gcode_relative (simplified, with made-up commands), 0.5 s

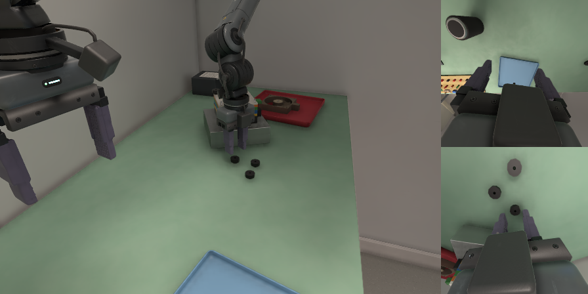R 288 -82 54, 0 0 -100, 38 92 0, 36. L 251 390 269, 0 0 -100, 0 -100 0, 94. Base. Camera -56 527 453, 47 -73 -50, -84 -54 -2

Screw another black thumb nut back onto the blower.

T1 G91 G1 X1.5 Y0.7 Z-30.9 A0.1 B-0.4 C0.0 S35.7
